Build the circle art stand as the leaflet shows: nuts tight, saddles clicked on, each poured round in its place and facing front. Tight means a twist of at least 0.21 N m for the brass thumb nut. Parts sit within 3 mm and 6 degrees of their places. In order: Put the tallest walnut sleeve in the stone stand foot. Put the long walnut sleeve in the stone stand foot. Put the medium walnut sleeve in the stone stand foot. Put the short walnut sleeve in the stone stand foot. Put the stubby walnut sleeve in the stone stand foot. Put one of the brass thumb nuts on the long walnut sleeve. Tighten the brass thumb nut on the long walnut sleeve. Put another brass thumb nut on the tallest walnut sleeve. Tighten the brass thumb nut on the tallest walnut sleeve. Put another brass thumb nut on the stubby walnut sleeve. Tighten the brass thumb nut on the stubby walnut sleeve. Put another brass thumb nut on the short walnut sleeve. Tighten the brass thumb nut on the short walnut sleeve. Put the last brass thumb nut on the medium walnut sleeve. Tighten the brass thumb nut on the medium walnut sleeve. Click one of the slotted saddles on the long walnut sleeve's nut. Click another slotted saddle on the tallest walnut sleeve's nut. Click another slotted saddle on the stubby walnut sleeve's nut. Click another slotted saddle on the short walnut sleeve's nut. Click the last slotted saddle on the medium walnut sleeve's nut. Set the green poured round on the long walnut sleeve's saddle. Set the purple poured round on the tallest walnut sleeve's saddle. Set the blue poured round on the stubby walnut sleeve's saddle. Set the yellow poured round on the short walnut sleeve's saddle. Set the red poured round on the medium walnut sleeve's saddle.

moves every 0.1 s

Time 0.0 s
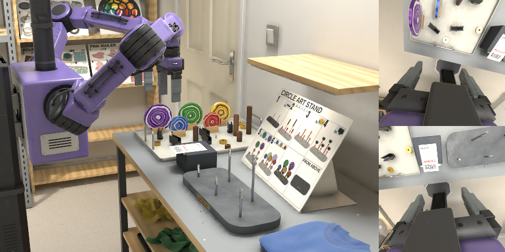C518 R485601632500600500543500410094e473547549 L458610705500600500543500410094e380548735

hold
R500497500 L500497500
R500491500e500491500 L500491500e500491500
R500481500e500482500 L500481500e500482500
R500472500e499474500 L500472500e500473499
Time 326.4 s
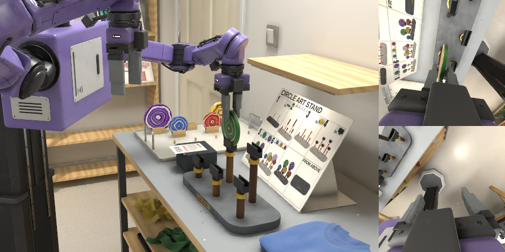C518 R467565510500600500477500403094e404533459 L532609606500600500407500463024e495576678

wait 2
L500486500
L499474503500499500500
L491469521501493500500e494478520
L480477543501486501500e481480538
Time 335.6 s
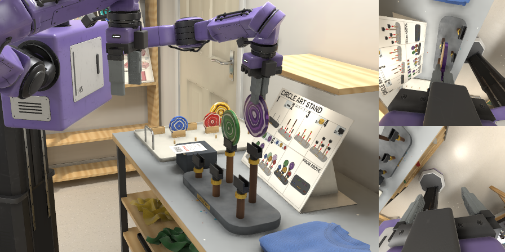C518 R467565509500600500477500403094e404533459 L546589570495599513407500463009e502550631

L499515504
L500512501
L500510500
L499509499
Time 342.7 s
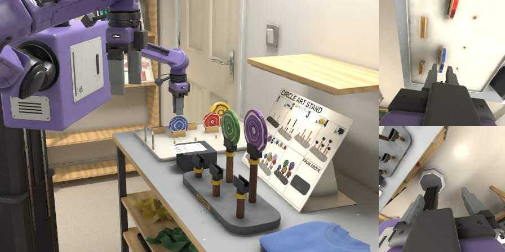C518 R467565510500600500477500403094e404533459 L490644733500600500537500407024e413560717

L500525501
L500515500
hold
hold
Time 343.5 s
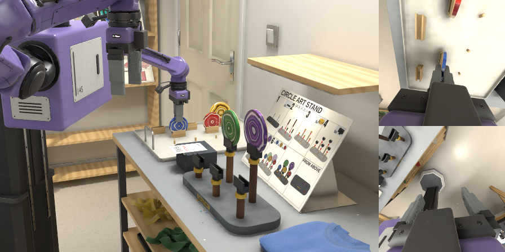C518 R467564510500600500477500403094e404533459 L490651733500600500537500407009e415562718

hold
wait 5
L500490500
L501478499
L501460498500501500500
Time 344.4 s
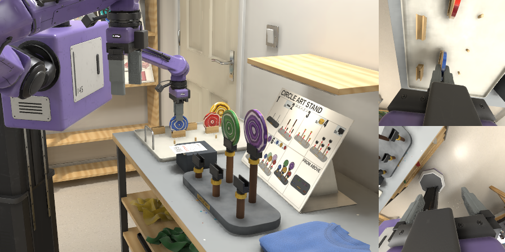C518 R467564510500600500477500403094e404533459 L490648733500600500537500407009e414562717

L501448495500502500500
L502438485500506500500
L504436472500511500500e488489496
L507446454500517501500e494491498
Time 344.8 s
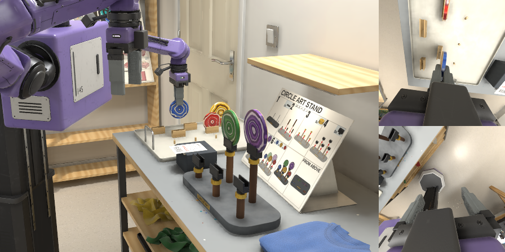C518 R467564510500600500477500403094e404533459 L491633730501600500534500406009e409558716

L509461439500523501500
L511479427500528501500
L513491422499530501500
L513499420499531500500
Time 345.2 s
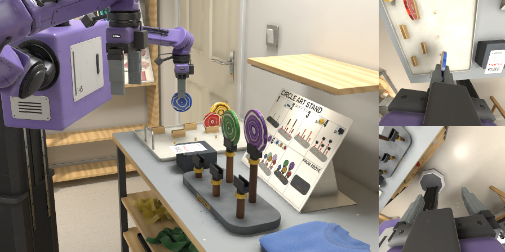C518 R467565510500600500477500403094e404532459 L494620711500600501508501400009e411556717

L513502419499531500500
L512502419499531500500
L512502419499531500500
L512502419499531500500
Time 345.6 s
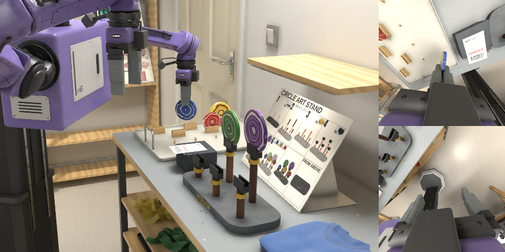C518 R467564510500600500477500403094e404532459 L498620684500600501473501404009e425557719

L512502419499531500500
L512501419500531500500
L513501419500531500500
L513501419500531500500
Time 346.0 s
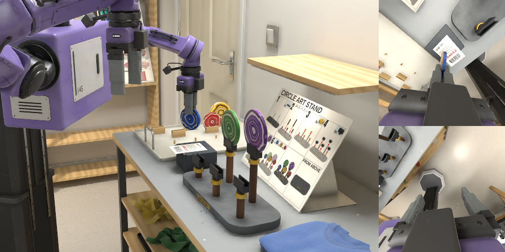C518 R467564510500600500477500403094e404532459 L502621658500600501441500419009e449559718

L512502420499530500500
L512502421499530500500
L511501425499528500500
L510501436499524499500e555507457
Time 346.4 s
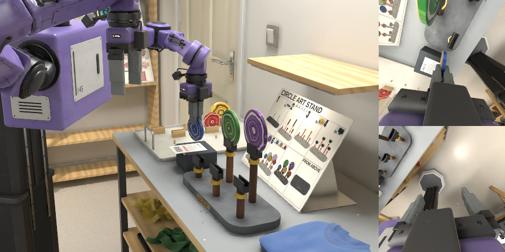C518 R467565510500600500477500403094e404532459 L506622631499600501417500444009e475561705

L507500451499519499500
L504500470
hold
hold
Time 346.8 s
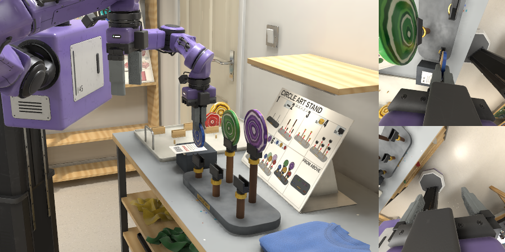C518 R467565509500600500477500403094e404532459 L508622615500600500407500462009e485562696

hold
hold
hold
L500510500500501500500
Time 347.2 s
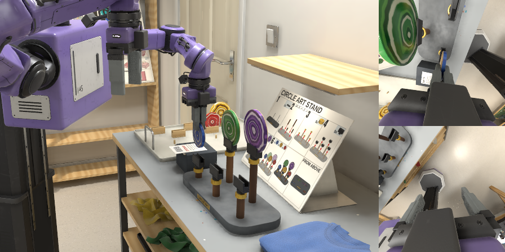C518 R467565510500600500477500403094e404532459 L508622615500600500407500462009e485562696

L500518501
L500522501
L500519500
L500515500
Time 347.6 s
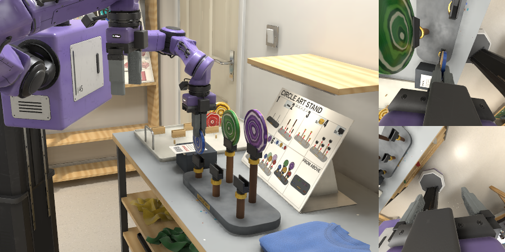C518 R467564510500600500477500403094e404532459 L509628616500600500407500463009e485564696

L499512500
L500507500
hold
hold
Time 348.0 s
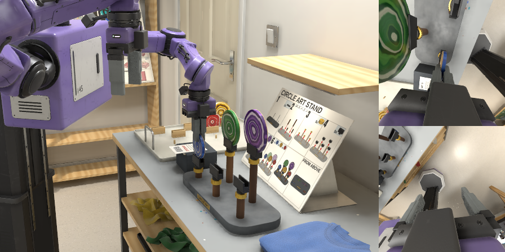C518 R467565510500600500477500403094e404532459 L509631615500600500407500463009e485565696

hold
L500503500
L500507500
L500510500
L500511500
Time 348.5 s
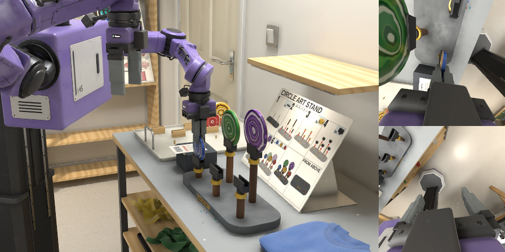C518 R467565510500600500477500403094e404532459 L509633615500600500407500463009e485566695

hold
hold
hold
L500501500500500500515
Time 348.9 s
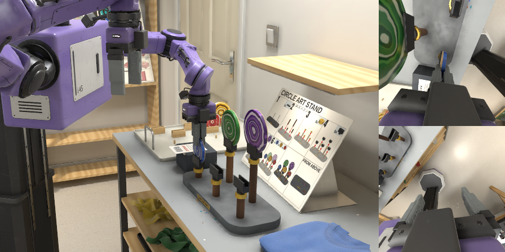C518 R467564510500600500477500403094e404532459 L509634615500600500407500463009e485566695

hold
hold
hold
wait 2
L500485500e500497500
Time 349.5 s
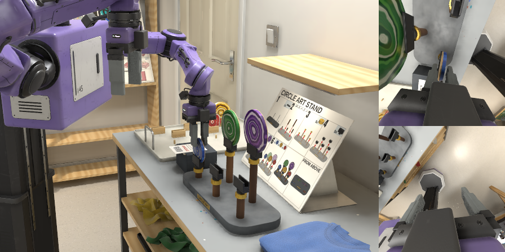C518 R467565510500600500477500403094e404532459 L509635615500600500407500463024e485566695

L500470503500499500500e497490505
L502454515499495500500e487483516
L505449532499490499500e474481527
L508459553498484499500
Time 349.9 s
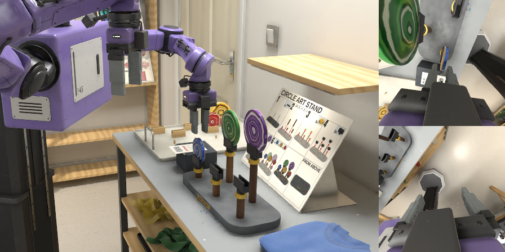C518 R467565509500600500477500403094e404533459 L509625618501600499408500461024e482562699

L511475570497480499500
L512493580497477498500
L513504583497475498500
L513509583497475497500
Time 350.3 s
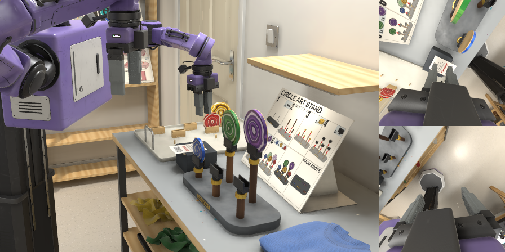C518 R467564510500600500477500403094e404533459 L513617643504600496421500438024e462559713

L513511584497475497500
L513511584497475497500
L513512584498475497500
L513512584498475496500
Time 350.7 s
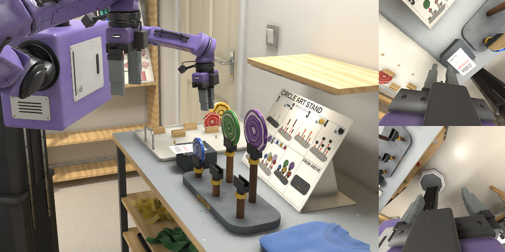C518 R467565510500600500477500403094e404533459 L518621671508599493442499418024e442559719

L513512584499475496500e469498504
L513511583499475496500e476497500
L513511584499475496500e484498500
L513511584499476496500e491499500
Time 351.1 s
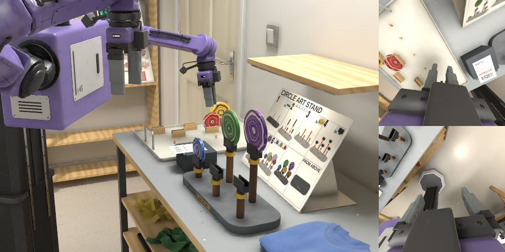C518 R467565510500600500477500403094e404532459 L522625699514599495468499405024e433558720

L513511584500476495500
L514511584500475495500
L514511584501475495500
L514511585501475495500
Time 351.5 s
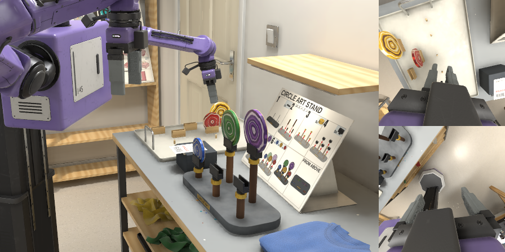C518 R467564510500600500477500403094e404533459 L527628727520598498496499400024e434559720

L514511584501475495500
L513511584501476496500
L513510580502476496500
L511508568502480496500
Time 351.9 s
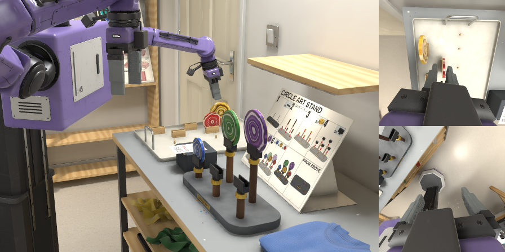C518 R467564510500600500477500403094e404533459 L530632752524597504520499402024e443560719

L510506551502484497500
L506503530502491498500
hold
hold
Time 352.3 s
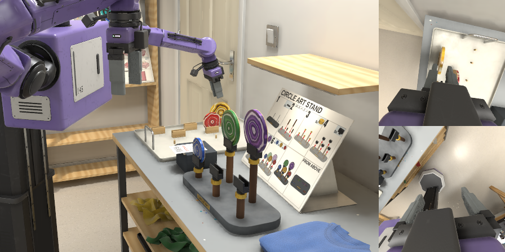C518 R467565510500600500477500403094e404533459 L533634769525596510537500407024e452561717

hold
hold
hold
L500509500
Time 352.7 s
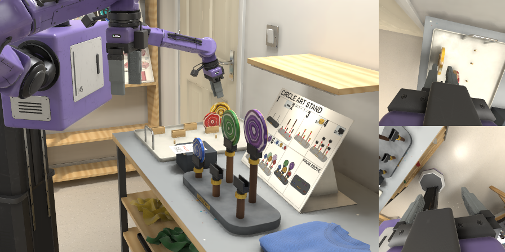C518 R467564510500600500477500403094e404533459 L533634768526596510537500407024e452561717

L500517501
L499525501
L500526500
L500525500
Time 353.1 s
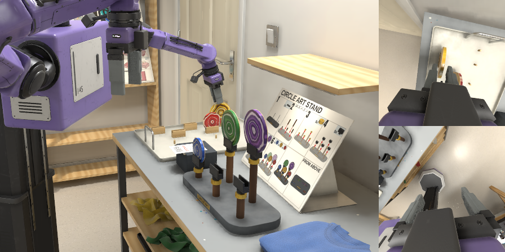C518 R467565510500600500477500403094e404533459 L533641769525596510537500407024e454562716

L500521500
L500514500
hold
hold
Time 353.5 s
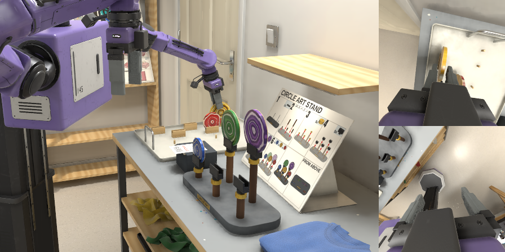C518 R467565510500600500477500403094e404533459 L533646769525596510537500407024e457563715

L500500500500500500476
hold
hold
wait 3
L500489500
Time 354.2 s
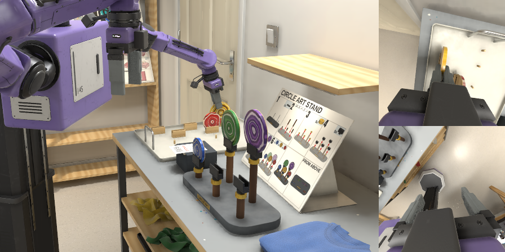C518 R467565510500600500477500403094e404533459 L533646769525596510537500407009e457563715

L500476499
L499458497
L498446491500502499500
L494439479499505500500
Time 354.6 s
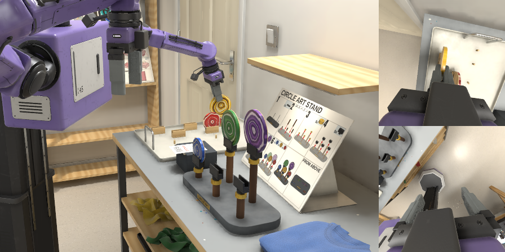C518 R467565510500600500477500403094e404533459 L533636768526596510537500407009e451561717

L491437466500509500500
Re500500500 L487445450500513500500e454495507
L484456437500516500500
L482471427500518501500
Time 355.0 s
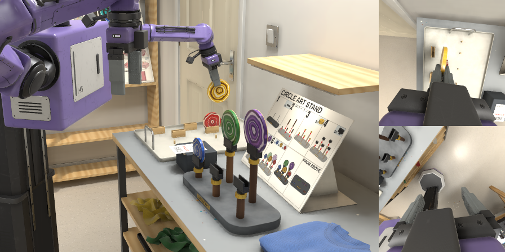C518 R467564510500600500477500403094e404532459 L529617754527596508525500403009e436560719

L480481421499519501500
L480490419499520501500
L480494418499520501500
L480496418499520501500
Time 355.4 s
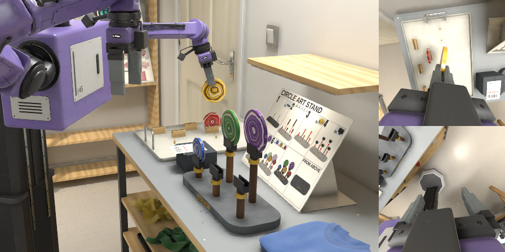C518 R467565510500600500477500403094e404533459 L523612728528596502504501400009e424559719

L479496417499521501500
L479496417499521501500
L480496417499521501500
L482496417499520501500
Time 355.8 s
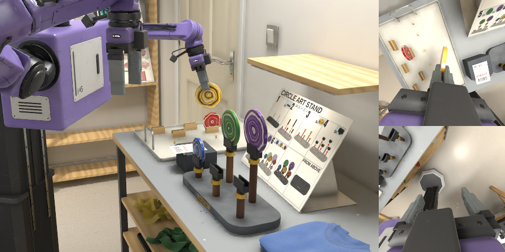C518 R467565510500600500477500403094e404533459 L516610701528596496480501402009e419559718

L484496417499520501500
L486496416499521501500
L488496415499521501500
L490496415499521500500
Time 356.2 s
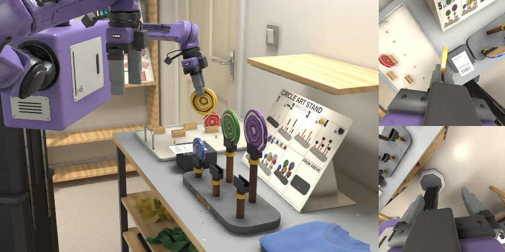C518 R467564510500600500477500403094e404533459 L512609677526596491461501408009e424558719

L492496415499521500500
L494496415499521500500
L497496415499521501500
L501495416499520501500
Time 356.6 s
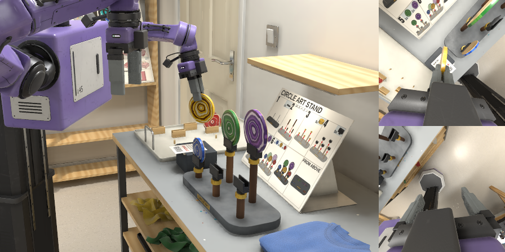C518 R467564510500600500477500403094e404533459 L510607650523596485441501419009e443558719

L504495416499520501500
L507495416499520500500
L510496416499520500500
L514496417499520500500e576501446
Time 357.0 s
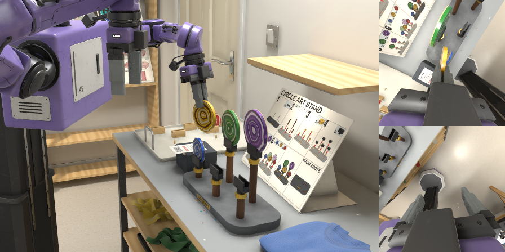C518 R467564510500600500477500403094e404533459 L512606619517596480422501437009e471558708

L517498418499520500500e568503439
L518503420499519500500e559506437
L517510425499518500500e547508439
L513518443499514500500
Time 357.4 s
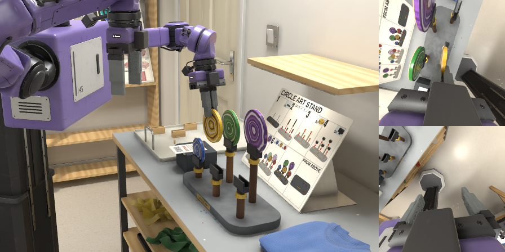C518 R467565510500600500477500403094e404533459 L518606593512596476410500455009e492559687

L508523462499509500500
L504519481
hold
hold
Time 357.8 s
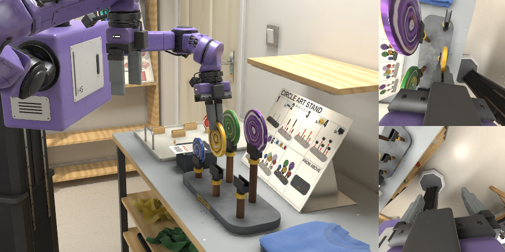C518 R467565509500600500477500403094e404533459 L520612583510596475407500463009e497561679

hold
hold
L500510500
L499518501
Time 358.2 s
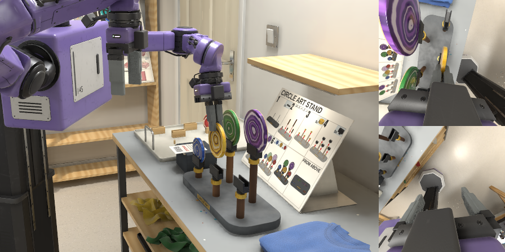C518 R467565509500600500477500403094e404533459 L520613583510596475407500463009e497562679

L499522501500501499500
L499519501e498512502
L500515500
L500512500
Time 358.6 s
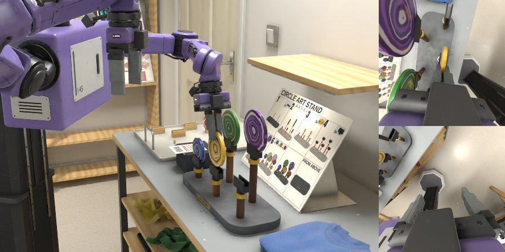C518 R467564510500600500477500403094e404532459 L520620583511596475407501463009e496565679

hold
hold
hold
hold
L500503500
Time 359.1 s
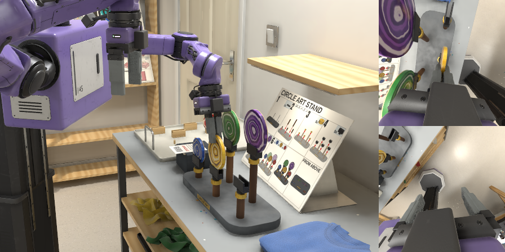C518 R467565510500600500477500403094e404532459 L520621583511596475407501463009e496566679

L500507500
L500510500
L500510500
L500507500
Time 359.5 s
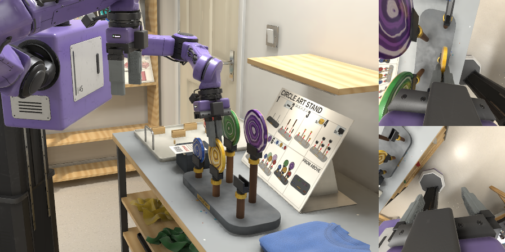C518 R467565510500600500477500403094e404532459 L520624583511596475407501463009e496567679

hold
hold
hold
L500501500500500501515
hold
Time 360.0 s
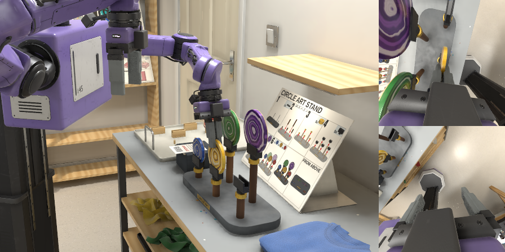C518 R467565510500600500477500403094e404532459 L520625583511596475407501463014e496568679

hold
hold
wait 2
L500486500
L499473503500499500500e500488503
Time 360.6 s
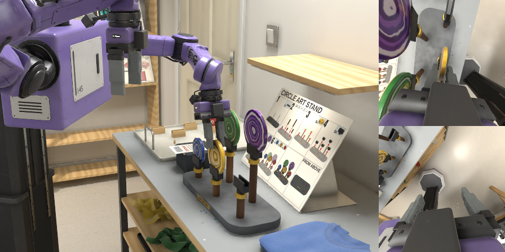C518 R467565510500600500477500403094e404532459 L520625583510596475407500463024e496567679

L497465522501494500500e492483518
L493470545502488501500e480483536
L490482566503482501500e467488550
L489495577503479502500
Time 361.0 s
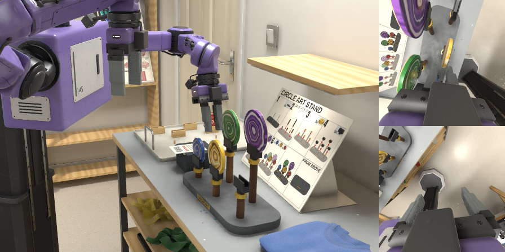C518 R467565509500600500477500403094e404533459 L518614594512597477411500454024e491562688

L489505583503478502500
L491510584504477503500
L493510583504477504500
L495510583504477504500
